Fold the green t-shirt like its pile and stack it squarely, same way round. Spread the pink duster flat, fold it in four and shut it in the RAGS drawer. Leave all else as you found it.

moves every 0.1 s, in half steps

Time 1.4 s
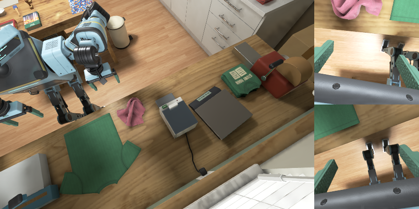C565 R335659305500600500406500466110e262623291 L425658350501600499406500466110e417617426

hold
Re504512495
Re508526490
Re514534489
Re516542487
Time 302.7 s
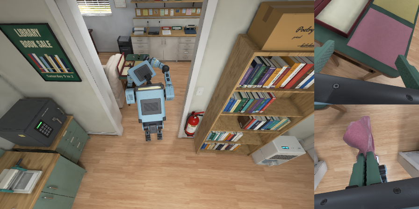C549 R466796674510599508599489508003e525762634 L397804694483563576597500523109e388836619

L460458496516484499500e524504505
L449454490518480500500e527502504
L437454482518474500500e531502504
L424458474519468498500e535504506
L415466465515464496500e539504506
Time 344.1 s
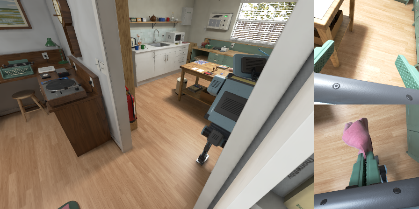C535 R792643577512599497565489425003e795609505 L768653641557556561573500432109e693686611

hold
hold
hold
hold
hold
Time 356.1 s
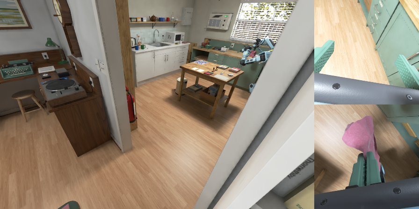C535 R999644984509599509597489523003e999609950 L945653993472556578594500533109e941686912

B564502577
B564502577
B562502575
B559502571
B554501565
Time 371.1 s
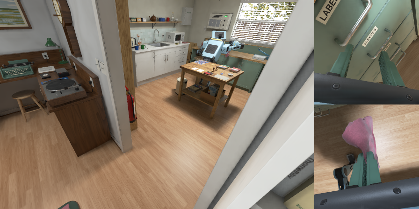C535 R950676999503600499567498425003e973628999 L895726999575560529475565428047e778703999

R510528486 L495572485511516507500
R508526487501500502500e503508478 L495572485509516508500
R508526487 L496570487509514508500
R509526489 L497568486509514508500
R507526489 L497568486509514508500
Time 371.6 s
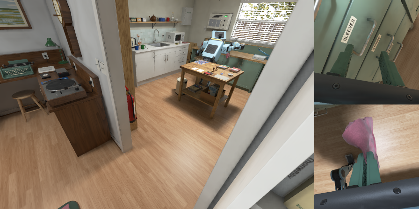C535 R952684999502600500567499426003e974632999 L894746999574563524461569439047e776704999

R506522492501500502500 L499566490509514508500
R506522492 L499564490508514506497
R506522494 L499558492508512506500
R504520494 L499556490506510506500
R503518497501502502500 L499552492506510506500
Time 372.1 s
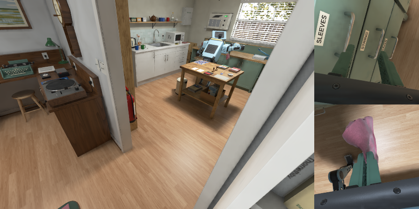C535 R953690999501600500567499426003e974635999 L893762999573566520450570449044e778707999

R503516497 L500548494506510504500
L499528496503506503500
R502502499 L499508498
L500500500
R500500500
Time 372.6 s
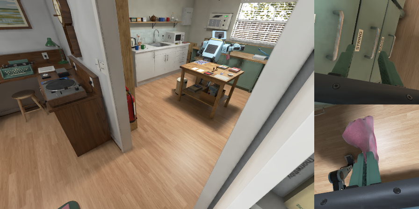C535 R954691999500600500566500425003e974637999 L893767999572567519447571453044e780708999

hold
hold
hold
hold
hold
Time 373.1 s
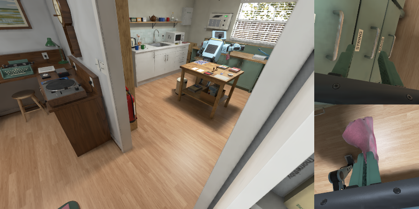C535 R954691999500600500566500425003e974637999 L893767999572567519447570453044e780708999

hold
hold
hold
hold
R500504500e500510500 L500506500e499504503
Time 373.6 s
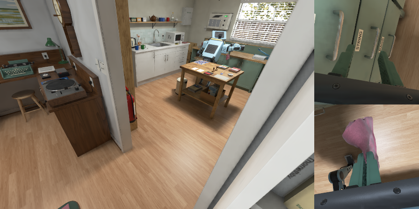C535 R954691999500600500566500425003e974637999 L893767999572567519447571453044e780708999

R500514500e503528501 L500514500e498514501
R500524500e505546503 L499522498e499522498
R500530500e505554503 L499530498e499530498
R500538500e506560504 L500538500e499538498
R500546500e508566504 L500546500e499544498
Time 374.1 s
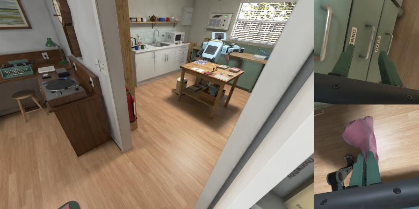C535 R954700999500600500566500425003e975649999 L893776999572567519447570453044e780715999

R500552500e508570504 L500550500e501546497
R500552500501500502500e506568504 L500552500e501546497
R500546500e506562504 L500546500e500544500
R501544502e506560506 L500544500e500544500
R501540502e506556506 L498540501e498542501
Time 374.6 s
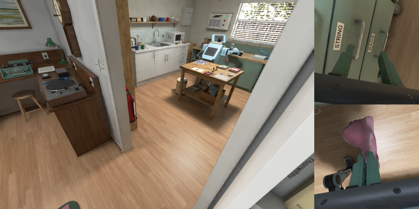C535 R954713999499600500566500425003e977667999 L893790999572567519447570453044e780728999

R500540500e508554506 L500540500e498542501
R500542500498500501500e508556506 L500542500e501544502
R500542500e509556508 L500540500498500501500e501544502
R500536500500500500500e508552506 L501536502e499542503
R500540500e508554504 L500540500e499542503
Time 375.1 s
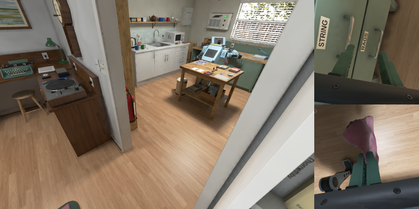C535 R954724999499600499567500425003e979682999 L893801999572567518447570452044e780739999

R500540500e508554506 L500540500e499544503
R500542500e508556506 L500542500e499546503
R500538500e509556508 L500540500e499544503
R500542500e508556506 L500540500e501544502
R500538500e509552508 L501538502e501542502
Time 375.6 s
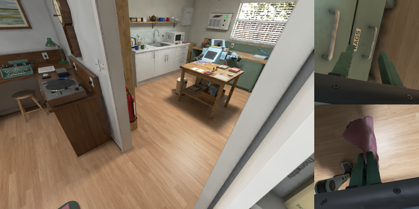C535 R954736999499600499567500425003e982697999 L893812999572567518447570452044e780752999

R500538500e508552506 L500538500e501542502
R500536500e509552508 L500536500e499542503
R500540500e509554508 L502538499e501542502
R500538500e507552508 L503540501502500499500e501542502
R500538500e506552506 L503538501e500540500
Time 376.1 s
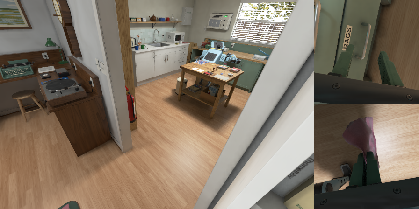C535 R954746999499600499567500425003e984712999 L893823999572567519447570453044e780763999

R500534500e506548506 L500534500e498536501
R500536500e506548504 L500534500e500536500
R500538500502500499500e504550505 L501538502e501536497
R500536500e503548503 L502536499e501534497
R500532500e502544506 L500534500e501530497
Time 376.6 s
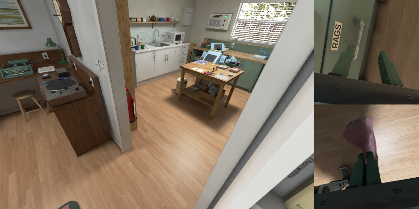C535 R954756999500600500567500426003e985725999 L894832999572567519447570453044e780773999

R498528501e502538506 L500528500e499526498
R497522499e499530504 L500522500e499520498
R499514498e499524503 L500514500e499510496
R500506500e498514501 Le499504496
hold
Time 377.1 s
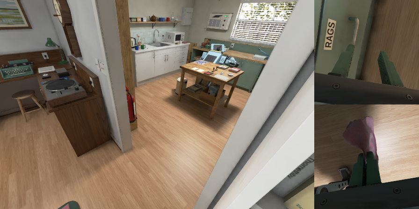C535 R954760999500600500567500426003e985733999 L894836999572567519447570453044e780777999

L500502500
hold
hold
hold
hold
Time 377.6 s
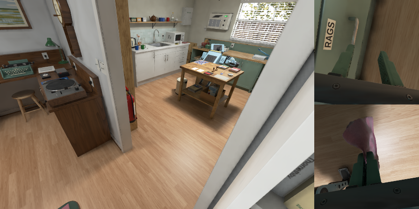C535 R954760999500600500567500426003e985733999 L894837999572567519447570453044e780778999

hold
hold
hold
hold
L509506508
L518512515499500498497
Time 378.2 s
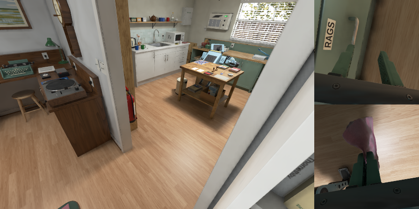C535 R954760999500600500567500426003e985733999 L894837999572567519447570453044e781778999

L525516519
L529520522502500499497
L530522526
L532522525500500500497
L534522525
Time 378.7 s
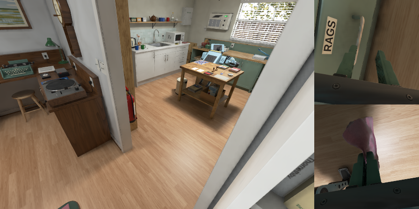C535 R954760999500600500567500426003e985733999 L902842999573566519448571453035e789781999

L532522527500500500497
L530520526
L529520524
L526518521
L520514516
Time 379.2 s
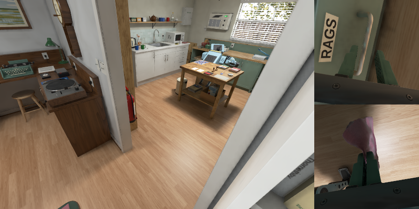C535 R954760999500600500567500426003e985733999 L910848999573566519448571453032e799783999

L511508509
hold
hold
hold
L501502502
L505504503
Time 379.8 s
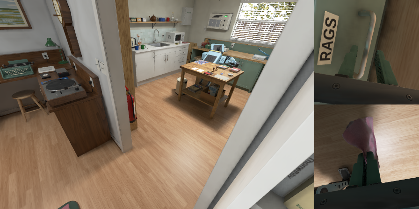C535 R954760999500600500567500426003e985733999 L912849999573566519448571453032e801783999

L507506502
L507508502
L509508503
L509508503
L509508501
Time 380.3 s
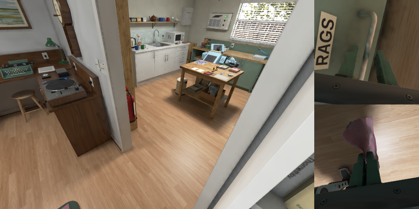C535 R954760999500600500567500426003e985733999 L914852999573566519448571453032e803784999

L507508502
L508508504
L508506504
L509506501
L509508501
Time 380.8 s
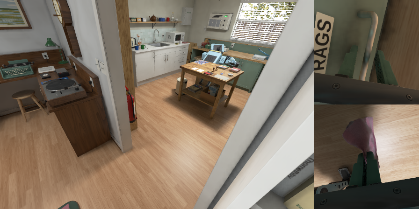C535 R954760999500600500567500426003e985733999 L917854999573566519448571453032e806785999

L507508502
L507508502
L505506503
L500500500
hold
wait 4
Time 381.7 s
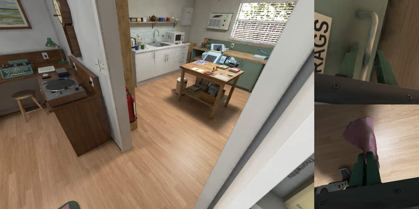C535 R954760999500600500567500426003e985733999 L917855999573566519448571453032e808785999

L500500500500500500469
hold
hold
L499502498
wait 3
L497502497
L494502494
L490502489
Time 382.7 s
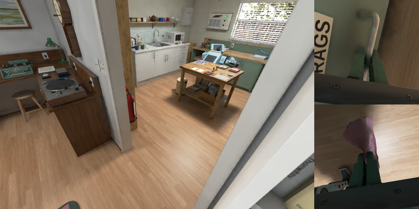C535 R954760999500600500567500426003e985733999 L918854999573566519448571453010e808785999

L484502484
L478502478
L472502474
L469502470
L466502467
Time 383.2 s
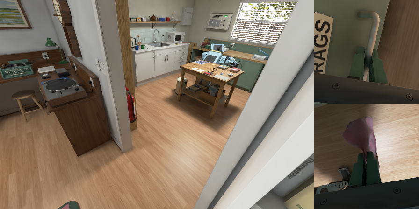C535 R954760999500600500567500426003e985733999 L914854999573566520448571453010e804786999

L460502463
L457500460
L454500457
L451500453
L447500448
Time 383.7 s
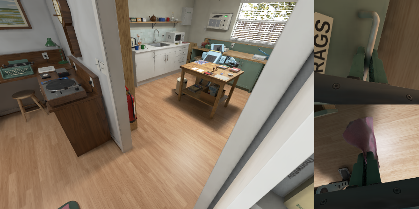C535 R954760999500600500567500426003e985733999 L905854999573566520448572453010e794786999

L444500445
L441500444
L440498442
L441498444
L440498442
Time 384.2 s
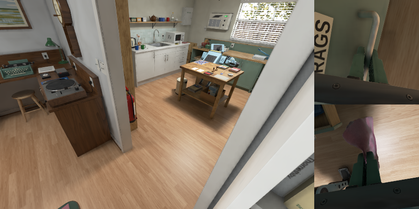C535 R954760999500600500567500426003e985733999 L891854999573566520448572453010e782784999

L440498442
L443498443
L443496443
L445496445496500501500
L449496448
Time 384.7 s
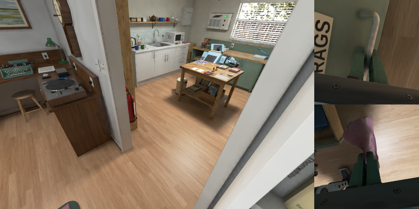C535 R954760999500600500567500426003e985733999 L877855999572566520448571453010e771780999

L452496451
L457496453
L461494458
L466494463
L472494467
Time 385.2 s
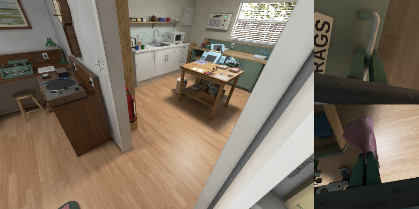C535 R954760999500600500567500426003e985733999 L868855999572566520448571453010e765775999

L475494470
L478494474
L484494478
L487494479
hold
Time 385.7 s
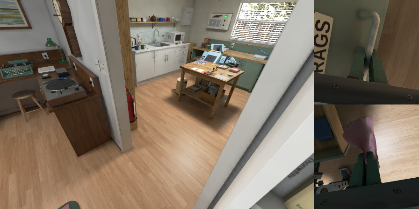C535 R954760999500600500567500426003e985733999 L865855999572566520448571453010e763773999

L490494484
hold
hold
R488506508501500504500e501494508
R477514518501502510500e503488509
R470518525502502512500e503486516
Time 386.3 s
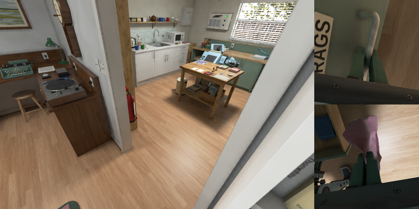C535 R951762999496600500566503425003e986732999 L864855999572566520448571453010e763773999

R467518526503502514500e502490518
R462520530503502514500
R462522532503502516500
R460524532503502516500
R456524534502502518500
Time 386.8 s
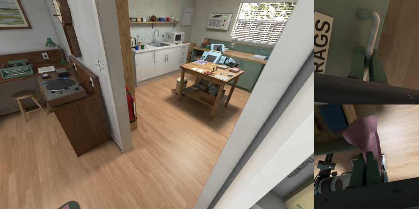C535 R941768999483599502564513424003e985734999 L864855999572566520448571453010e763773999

R455524536502502518500
R457524536504504518500
R457524536503504516500
R456524534503502516500
R458522533503502516500
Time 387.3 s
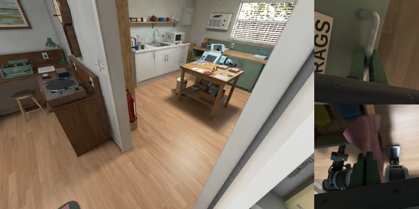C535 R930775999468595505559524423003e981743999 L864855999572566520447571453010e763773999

R460522532503502516500
R464520531503502516500e487520519
R467518528503502514500
R468516525502502512500
R474514522502502512500
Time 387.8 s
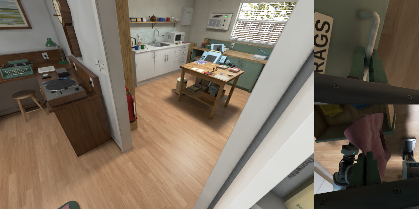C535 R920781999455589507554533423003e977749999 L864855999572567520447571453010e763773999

R485506511
hold
hold
R500500500
hold
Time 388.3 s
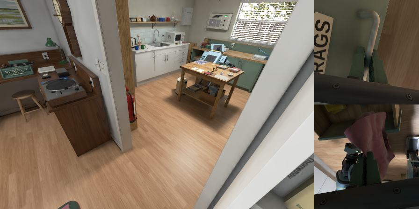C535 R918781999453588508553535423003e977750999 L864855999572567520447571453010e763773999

hold
hold
hold
hold
hold
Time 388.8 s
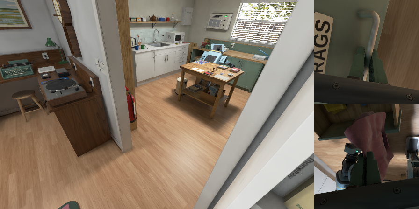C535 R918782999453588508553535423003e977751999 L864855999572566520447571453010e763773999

hold
hold
hold
hold
hold
